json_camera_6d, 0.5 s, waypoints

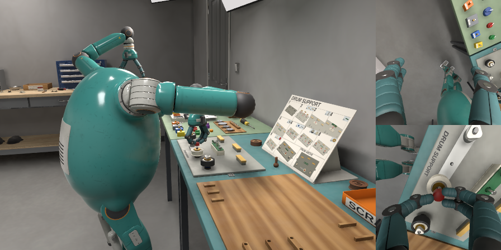R 41 85 1323, 2 97 25, 74 -19 65, 13, tips 0 -17 129, 12 14 131, -12 13 131. L -327 -291 1717, 6 96 28, 94 4 -34, 126, tips 0 75 145, 12 -74 147, -12 -74 147. Base. Camera 469, -2 -97 -24
{"right": {"position": [0.041, 0.085, 1.323], "rotation": [-0.673, -0.170, 0.720, 0.739, -0.185, 0.648], "gripper": 0.013, "thumb": [0.000, -0.017, 0.129], "index": [0.012, 0.014, 0.131], "middle": [-0.012, 0.013, 0.131]}, "left": {"position": [-0.327, -0.291, 1.717], "rotation": [0.339, -0.282, 0.897, 0.939, 0.042, -0.342], "gripper": 0.126, "thumb": [0.000, 0.075, 0.145], "index": [0.012, -0.074, 0.147], "middle": [-0.012, -0.074, 0.147]}, "base": [0.000, 0.000, 0.000]}

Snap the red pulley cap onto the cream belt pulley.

{"right": {"position": [0.041, 0.088, 1.325], "rotation": [-0.673, -0.172, 0.719, 0.739, -0.186, 0.648], "gripper": 0.000, "thumb": [0.000, -0.011, 0.127], "index": [0.012, 0.009, 0.128], "middle": [-0.012, 0.009, 0.129]}, "left": {"position": [-0.327, -0.291, 1.717], "rotation": [0.339, -0.282, 0.898, 0.939, 0.041, -0.342], "gripper": 0.126, "thumb": [0.000, 0.075, 0.145], "index": [0.012, -0.074, 0.147], "middle": [-0.012, -0.074, 0.147]}, "base": [0.000, 0.000, 0.000]}
